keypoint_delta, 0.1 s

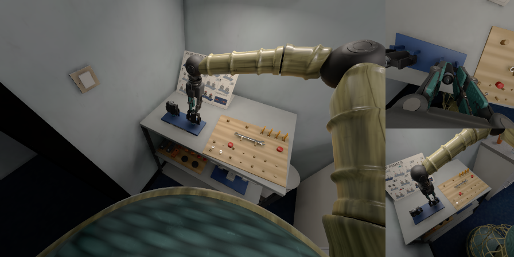R 13 530 607, 1 100 -1, 87 -1 -50, 27. Camera 684, 0 76 64, 100 0 0

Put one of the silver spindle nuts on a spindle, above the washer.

R501483499499499501499499501
